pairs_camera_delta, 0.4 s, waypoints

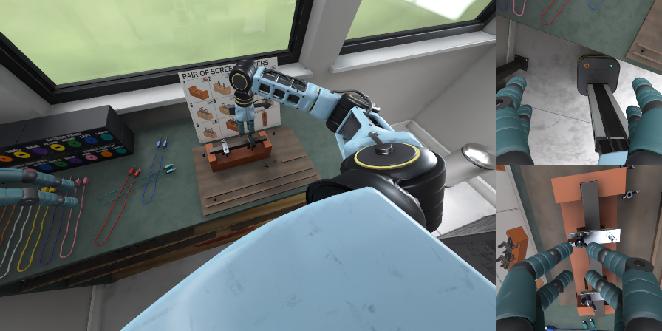R -12 -138 651, 0 52 86, 19 84 -51, 14, tips 19 -15 131, 19 15 131, -19 15 131, -19 -15 131. L -342 78 245, 0 52 85, 81 -50 31, 112, tips 19 66 131, 19 -66 131, -19 -66 131, -19 66 131. Base. Head -36 58. Camera 629, 0 -52 -85

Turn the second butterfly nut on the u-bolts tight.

R: position x=+4 y=+14 z=+7 rotation rx=-0.1 ry=-15.5 rz=-25.6 thumb thumb_x=+0 thumb_y=+0 thumb_z=+0 index index_x=+0 index_y=-1 index_z=+0 middle middle_x=+0 middle_y=+0 middle_z=+0 ring ring_x=+0 ring_y=+0 ring_z=+0 | L: position x=+0 y=+0 z=+0 | base forward=+0 left=+0 turn_left=+0.0
